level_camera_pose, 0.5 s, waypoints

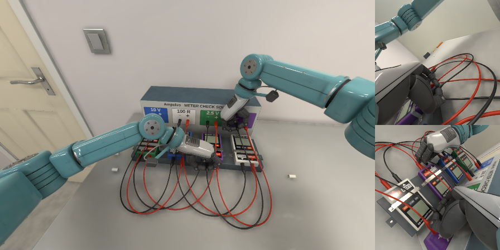R 185 340 414, 43 90 4, -90 43 2, 0, tips 19 36 106, 19 55 107, 6 45 63. L 66 389 276, 34 94 -4, -93 34 11, 0, tips 18 -35 106, 19 -55 108, 7 -45 63. Base. Head 6 38. Camera 423, 0 61 79, 100 0 0
R546585353543590504410543502000t500500500i500500500m500500500 L517597319534594496407534511000t500500500i500500500m500500500 B500500500 E500500

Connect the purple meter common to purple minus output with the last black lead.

R547585357543590508410543501000t499511495i503487490m500500501 L517598322534594498406534510000t501486492i503515490
